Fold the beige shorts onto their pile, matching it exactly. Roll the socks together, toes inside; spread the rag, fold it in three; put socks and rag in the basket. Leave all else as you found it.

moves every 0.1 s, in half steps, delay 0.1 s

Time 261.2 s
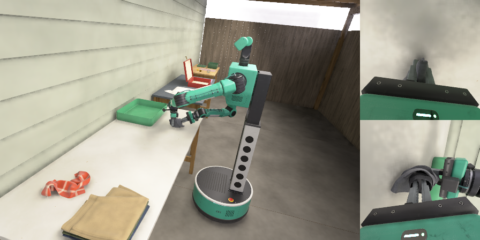C523 R519696694412547492456413479008e645679749 L501706692500600500491500600012e515615608

R522492502
R524492502
R524490502e511498511
R524490502e511498513
R522492502e513498509
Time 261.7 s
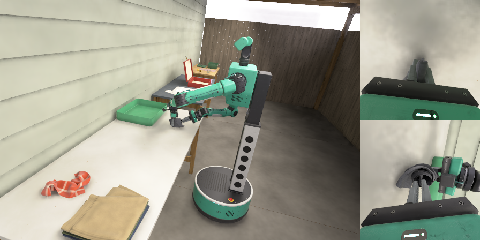C523 R524694694412547492456413479008e650678751 L501706692500600500491500600012e515615608

R520492500e514498505
R518494501e512500503
R512496501e506500502
Re500500502
hold
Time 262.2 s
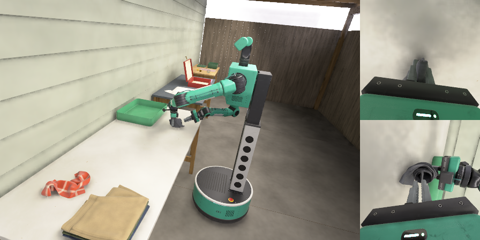C523 R528693694412547492456413479008e653678751 L501706692500600500491500600012e515615608

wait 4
R504496500 L502498500498500504500
R506494500 L502498500499500508500e497492506
R510494501500500498500 L502500500499500514500
R512492501 L502500500497500518500
R514490501500500498500 L504500502498500520500
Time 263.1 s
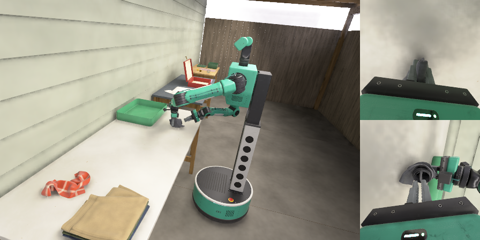C523 R529693695412547492455413479008e654678752 L501706692492600499491500600012e515613609

R514488501 L504500500498500522500
R514488501502498498500 L502502500498500524500
R514488501 L502502500498500524500
R514490503500500498500 L504502500498500522500
R512492503 L502502500498500520500
